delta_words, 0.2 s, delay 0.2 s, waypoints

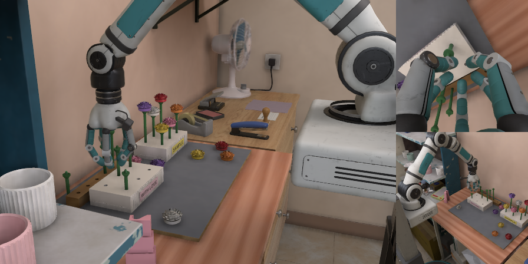R -209 382 913, 0 100 0, -95 0 32, 31, tips 0 -24 146, 22 -7 147, 14 19 147, -14 19 147, -22 -7 147. Base. Camera 521, 0 32 95, 100 -1 0

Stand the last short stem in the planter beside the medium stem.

R left 87 up 3 away 10 cw 1 close 1t500500500i500500499m500500500r500500500l500500499 B500499500
